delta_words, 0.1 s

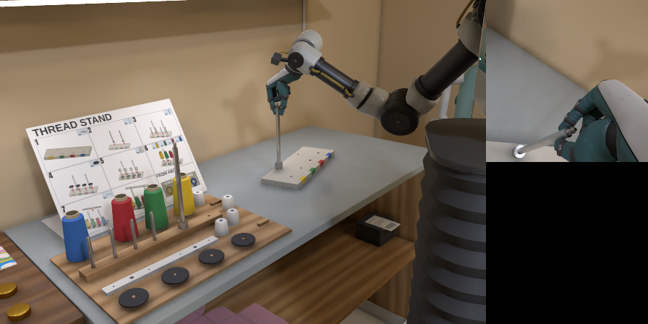R 93 311 1313, -1 100 -1, -63 0 78, 0, tips 14 36 124, 17 57 125, 7 44 66, -10 40 58, -21 40 53. Base. Camera 523, -2 34 94, 100 5 0

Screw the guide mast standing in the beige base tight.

R near 1 cw 30 tipright 1t504513496i502488495m500500498r500500500l500501499 B500500500
